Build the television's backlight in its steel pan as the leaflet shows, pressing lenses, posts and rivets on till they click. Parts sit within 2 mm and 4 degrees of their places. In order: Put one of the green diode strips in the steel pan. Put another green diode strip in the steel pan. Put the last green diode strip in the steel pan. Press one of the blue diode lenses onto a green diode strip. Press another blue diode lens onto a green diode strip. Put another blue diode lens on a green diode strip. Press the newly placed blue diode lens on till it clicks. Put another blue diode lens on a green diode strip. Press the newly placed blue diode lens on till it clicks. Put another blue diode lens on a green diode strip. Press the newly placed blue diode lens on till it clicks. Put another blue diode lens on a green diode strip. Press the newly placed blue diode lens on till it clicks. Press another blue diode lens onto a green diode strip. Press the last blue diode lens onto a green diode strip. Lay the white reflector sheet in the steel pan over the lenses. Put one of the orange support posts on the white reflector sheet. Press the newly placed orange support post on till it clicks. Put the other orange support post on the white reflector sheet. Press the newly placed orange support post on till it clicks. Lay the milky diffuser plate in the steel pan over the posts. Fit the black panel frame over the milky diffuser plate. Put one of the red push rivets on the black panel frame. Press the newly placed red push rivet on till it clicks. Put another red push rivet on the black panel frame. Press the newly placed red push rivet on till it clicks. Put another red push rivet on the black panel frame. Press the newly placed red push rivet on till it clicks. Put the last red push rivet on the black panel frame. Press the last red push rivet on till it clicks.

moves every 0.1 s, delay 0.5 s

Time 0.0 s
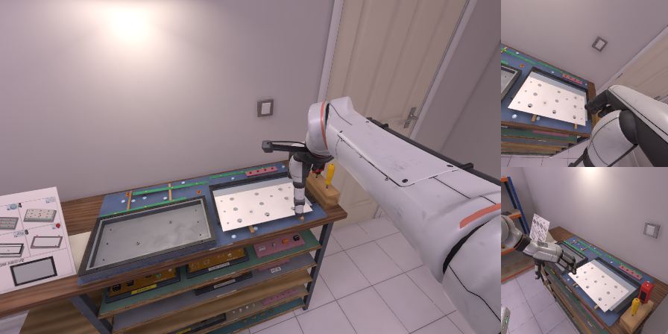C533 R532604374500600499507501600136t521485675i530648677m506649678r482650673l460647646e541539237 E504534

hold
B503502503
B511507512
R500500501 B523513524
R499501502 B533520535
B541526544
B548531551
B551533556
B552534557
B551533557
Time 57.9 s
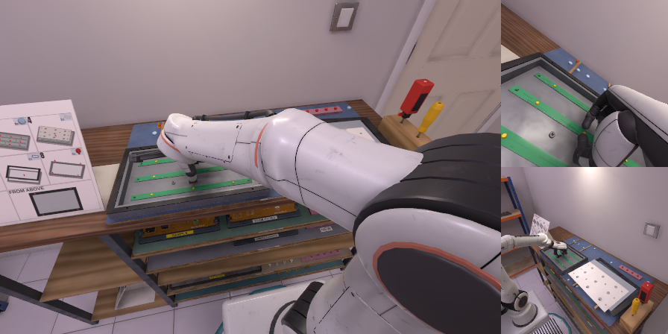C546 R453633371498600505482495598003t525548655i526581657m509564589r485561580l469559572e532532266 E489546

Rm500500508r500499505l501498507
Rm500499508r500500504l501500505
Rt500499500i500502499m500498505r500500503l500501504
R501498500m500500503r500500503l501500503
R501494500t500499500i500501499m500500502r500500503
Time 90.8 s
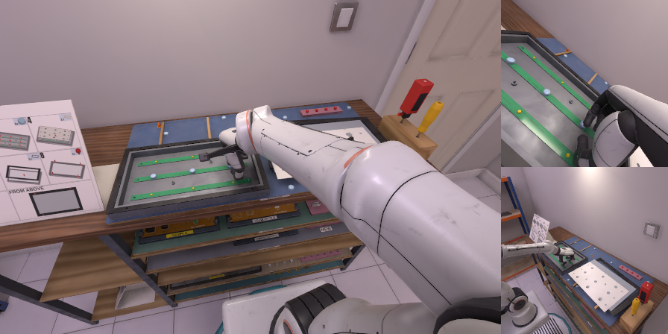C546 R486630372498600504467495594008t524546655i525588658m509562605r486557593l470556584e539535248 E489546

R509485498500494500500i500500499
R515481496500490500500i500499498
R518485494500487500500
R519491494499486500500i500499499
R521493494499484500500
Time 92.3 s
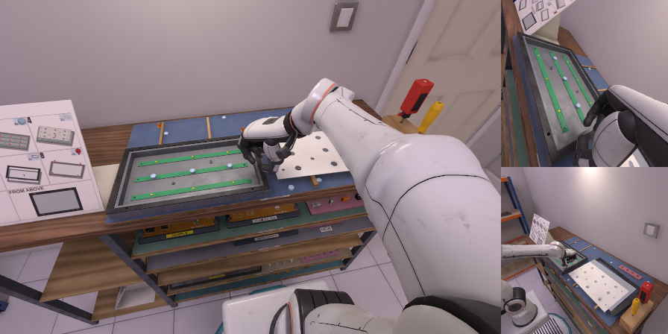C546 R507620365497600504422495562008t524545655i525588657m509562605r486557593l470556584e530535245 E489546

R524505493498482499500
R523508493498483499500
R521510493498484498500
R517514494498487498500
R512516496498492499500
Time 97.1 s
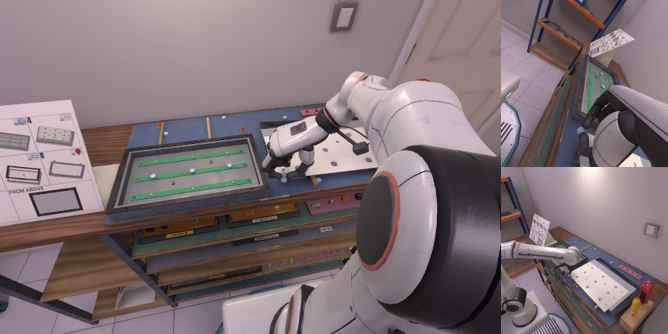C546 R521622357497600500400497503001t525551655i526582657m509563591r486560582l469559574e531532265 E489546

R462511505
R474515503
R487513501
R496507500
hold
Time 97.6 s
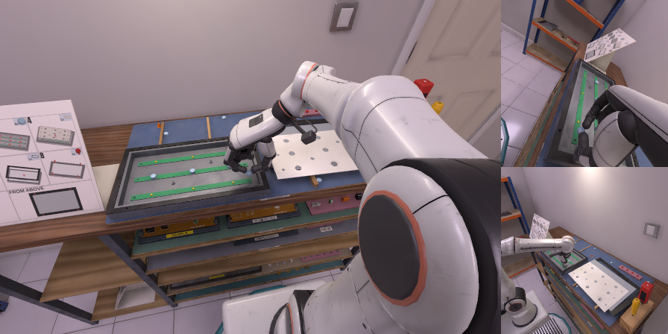C546 R496620360498600499400498503001t525551655i526582657m509564589r486561579l469560572e531532264 E489546

hold
hold
R501505499
R501510498
R501510498
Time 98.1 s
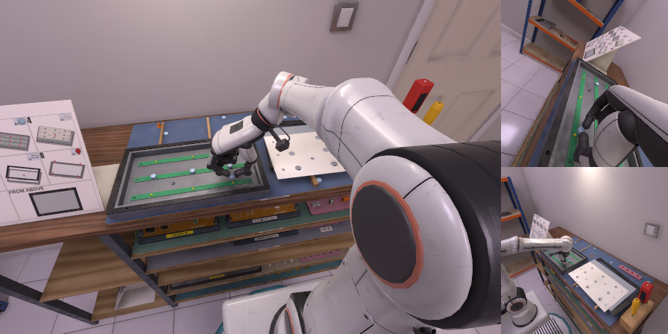C546 R486626361497600500400497503001t525551655i526582657m509564589r485561579l468560572e531532268 E489546

R501507498
R500504499
R500502500
R501501500
R501501500
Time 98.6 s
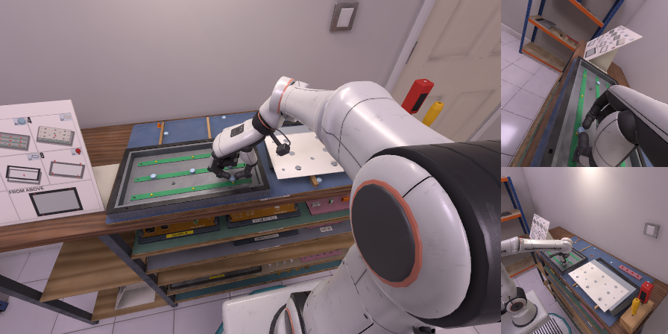C546 R486629361496600500400496503001t525551655i526582657m509564589r485561579l468560572e531532268 E489546

hold
hold
hold
R500496500
R500493500
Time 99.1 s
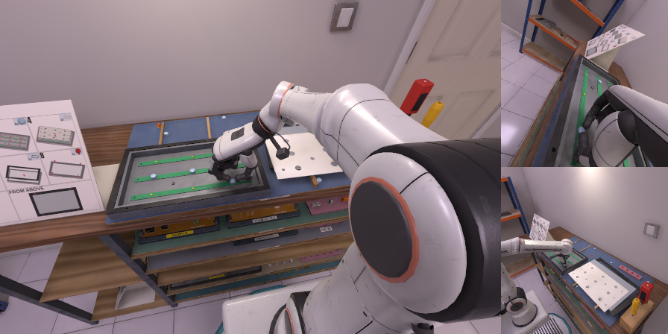C546 R486631361496600500400496503001t525551655i526582657m509564589r485561579l468560572e531532268 E489546

R500491499
R501491500
R501492503
R501494505
R501496504
hold
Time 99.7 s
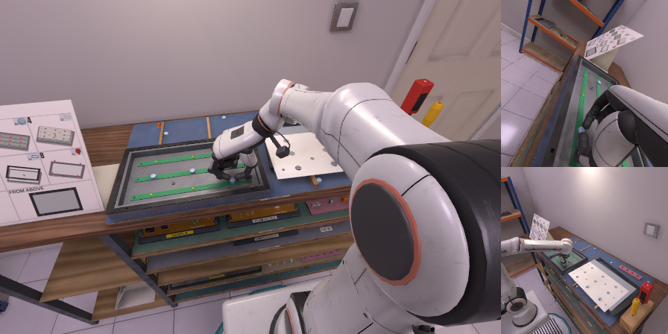C546 R486629361496600500400496503001t525551655i526582657m509564589r485561579l468560572e531532268 E489546

hold
hold
R499505496
R499510493500500501500
R500510495
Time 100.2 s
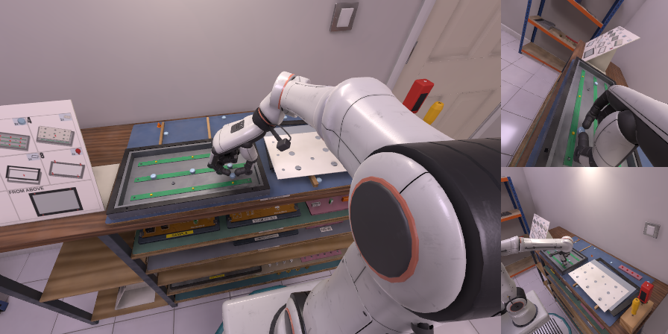C546 R486626362496600500400496503001t525551655i526582657m509564589r485561579l468560572e531532268 E489546

R501507498
R500504500
R500503500
hold
Rt500506497i501494497
R500500500
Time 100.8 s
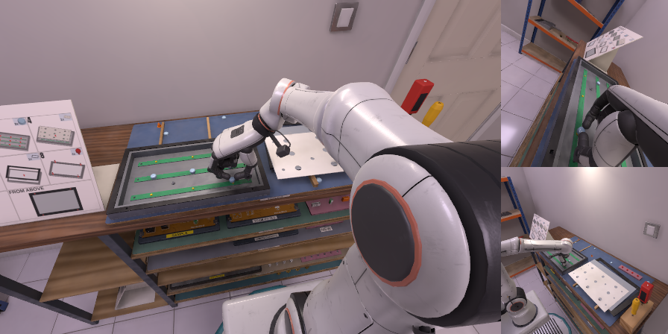C546 R485629361496600500400496503001t525551655i526582657m509564589r485561579l468560572e531532268 E489546

hold
hold
hold
Rt500503499i500497499
Rt500501500i500499500
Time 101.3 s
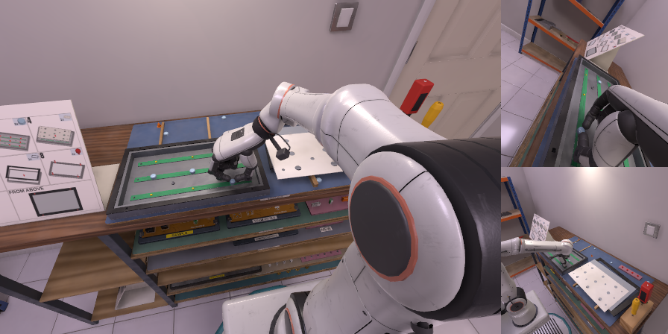C546 R485631361496600500400496503001t525550655i526581657m509564589r485561579l468560572e531532268 E489546

Rt500499500i500501500
Rt500498500i500502500
Rt500497500i500503500
Rt500496500i499505500m500500502r500499501l500499501
Ri499505500m500499508r500498506l501498505
Rm500499508r500498505l501498504
Rm500500509r500498509l501498507
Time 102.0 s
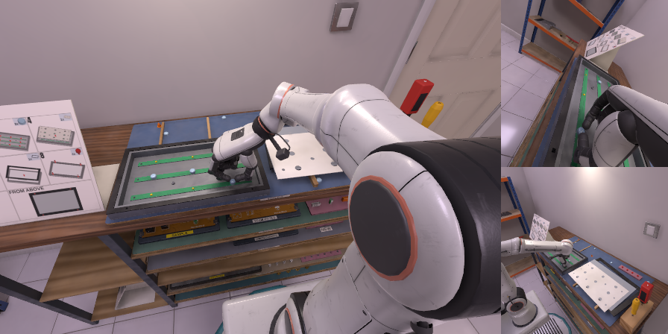C546 R485631361496600500400496503002t525549655i526581657m509564589r485561579l468560572e531532268 E489546

Rm500500504r500500506l500500505
R501498499500502500500t500501500m500500503r500500505l500500504
R501496499500505500500m500500503r500500503l501500502
R502495499500508500500r500500503l501500502
R505496498500509500500m500500503r500500502l501500502
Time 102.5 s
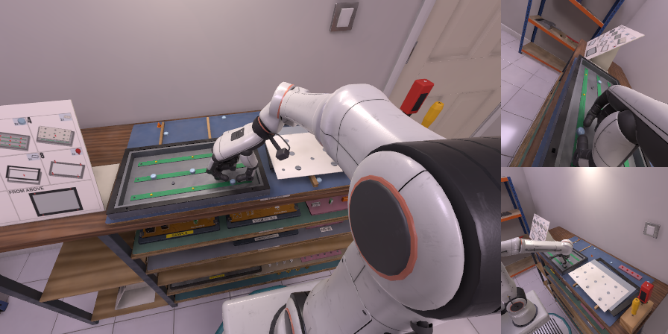C546 R485631361496600500400496503009t525545655i525588657m509563597r485559584l469557577e531532269 E489546

R510497496500509500500m500500503r500499502l501499502
R514498495500509500500
R513501496500506500500m500500502
R507505497500503500500
R502507499
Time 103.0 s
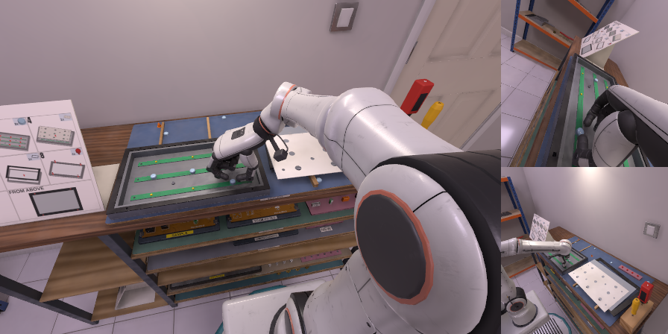C546 R486630361496600500401496512008t525546655i525588657m509562602r486558592l469557583e532532266 E489546

R501509500
R501510500t500499500
R501512500
R502512500t499498500i499502503
R502512499i499503505
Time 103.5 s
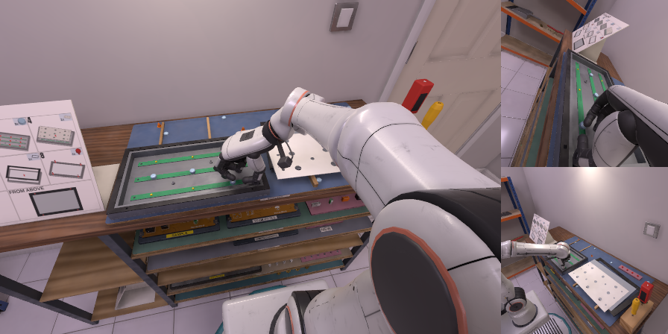C546 R491630359495600501403495523006t524547655i525587656m509562605r486557594l470556584e532533259 E489546

R502509499i499504506
R503506499500499498500i498505506
R503502499i498506507
R502498499t499498500
R501497500i498506505
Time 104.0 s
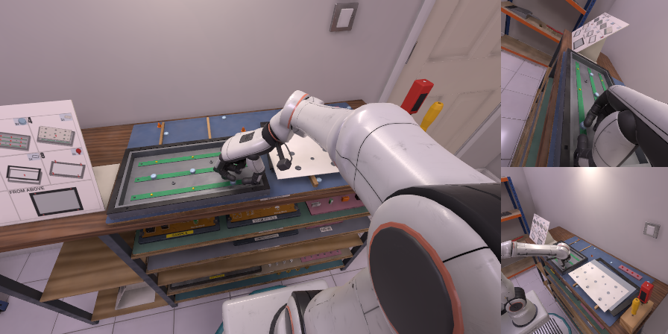C546 R490631359494600501403494523006t525546654i526585653m509562605r486557594l470556584e532533260 E489546

Rt500497501
Ri499504502
R500501500t500499501
Ri499503501
R497495503500501500500
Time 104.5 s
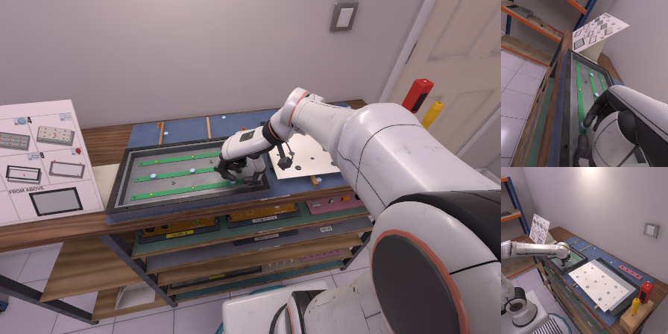C546 R491629359495600501403495523007t524546654i525587658m509562605r486557594l470556584e532533259 E489546

R491484508500504500500i499502500
R481479516500509500500t500501499i500499498
R471483525500514500500i501497497
R465489531500516500500
R464493533501517501500
R463496533502518501500i500499500
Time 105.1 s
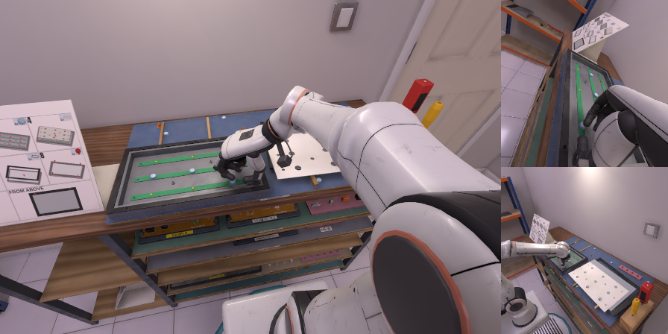C546 R490628360496600501403496523010t524545655i524590659m509562605r486557594l470556584e532533258 E489546

R463498532502518501500
R463499532502517501500
R463499533502517502500
R463499532502517501500
R463499532502518501500
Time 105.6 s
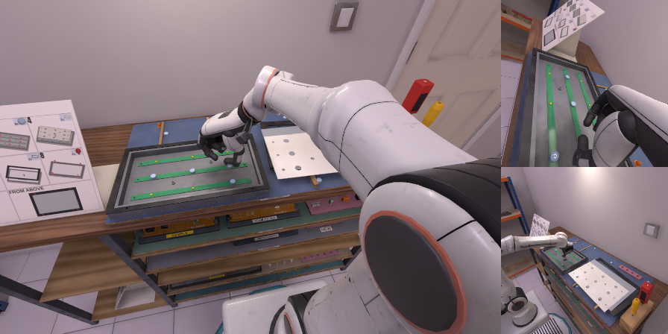C546 R475621373497600500412498547009t524545654i525589657m509562605r486557594l470556584e532532264 E489546

R462499533502518501500
R463500532502517501500
R463500532502517501500
R463501533502517500500
R464504532502517500500
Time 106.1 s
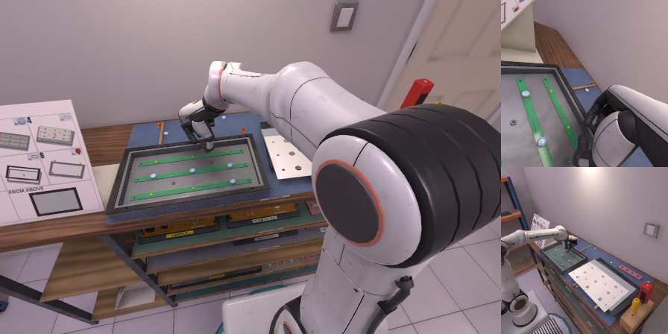C546 R455621391498600501432498573008t524546654i525588657m509562605r486557594l470556584e526533279 E489546

R465507531502517500500
R471510526502514500500
R480514518502510500500
R490513510502506501500
hold
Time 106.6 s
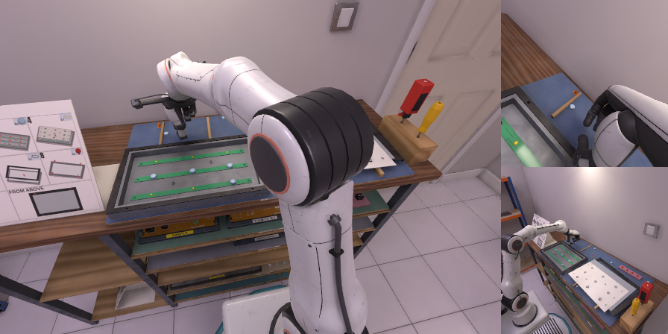C546 R435621409499600502459498591008t524546654i525588657m509562605r486557594l470556584e512539295 E489546

hold
R501498500
hold
hold
hold
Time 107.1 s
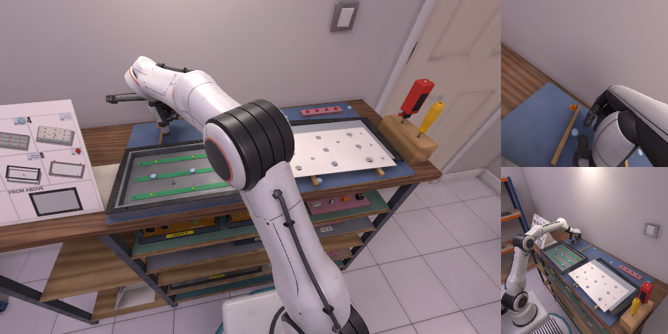C546 R422627421499600503481497598008t524546654i525588657m509562605r486557594l470556584e499550308 E489546

hold
R502498499
hold
R502498499
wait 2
R499505499
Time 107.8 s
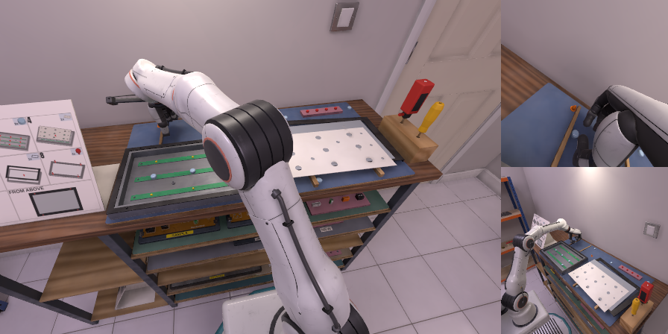C546 R421628422499600504481496598008t524546654i525588657m509562605r486557594l470556584e498550308 E489546

R496511498500500499500
R496513498
R498509498500500500500
R501505499
R501503499
hold
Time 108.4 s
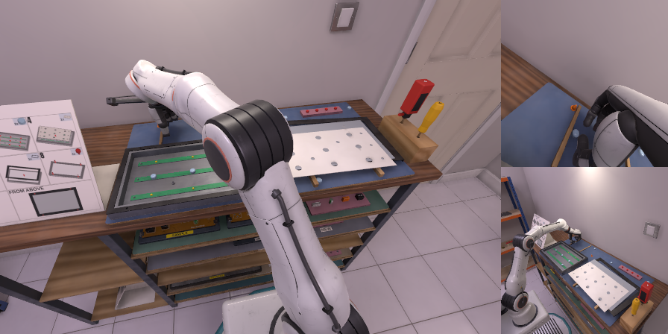C546 R421629422499600504481496598008t524546654i525588657m509562605r486557594l470556584e498550308 E489546

hold
Rt500502501i500497500
Rt500504501i500495500
Rt500504500i500494499
Rt500504500i501494500
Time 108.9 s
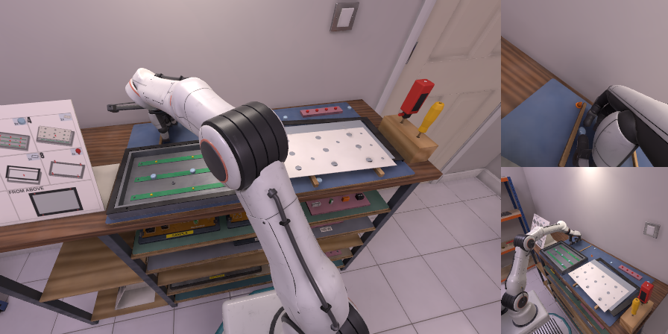C546 R420633421500600504481496598008t524546654i525588657m509562605r486557594l470556584e497551308 E489546

Rt500503500i501495500
Rt500498500i500499500
Rt500500498i500498498m500500499r500500499
Rt501502498i501497498m500500496r500500496l500500497
Rt501504498i501496498m500499495l501500496
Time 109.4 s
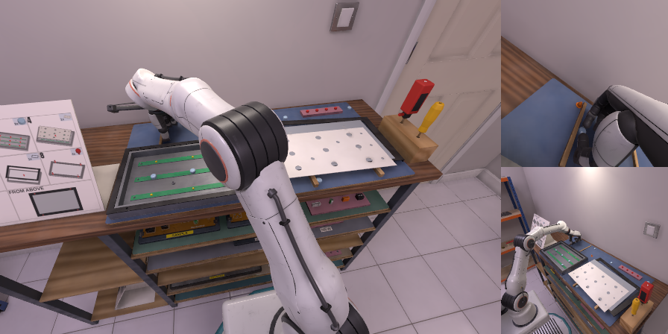C546 R420633421500600504481496598002t524549655i525583657m509562605r486557594l470556584e497551308 E489546

Rt501505499i501496499m500500495r500500496
Ri500495498m500500495r500500496l501501496
Rt501506498m500500496r500501496
Rt501507497i501494497m500500496r500501496l501501497
Rm500500496r500501496l500501497
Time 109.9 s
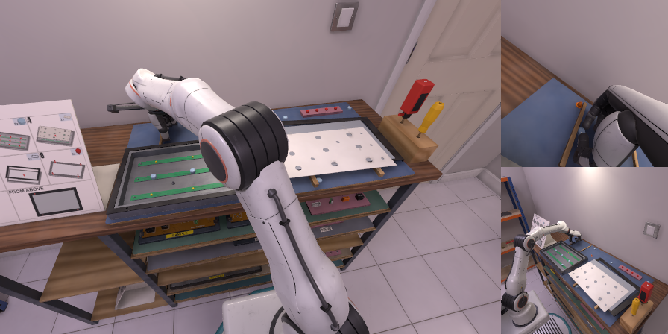C546 R420633421500600504481496598001t524549654i526581656m509562603r486557591l469556582e497551308 E489546

Rm500500496r500501496l500501497
Rm500500496r500501496l500501497
hold
Rm500501497r499502498l500501498
hold
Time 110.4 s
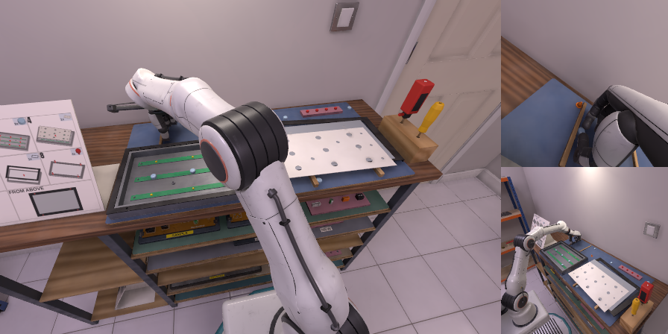C546 R420633421500600504481496598001t524549655i526581657m509562595r486558585l470557577e497551308 E489546

hold
R501497499m500501499r500502499
R501493499
R505483498500498500500
R511474495500495500500
R522472491501490500500
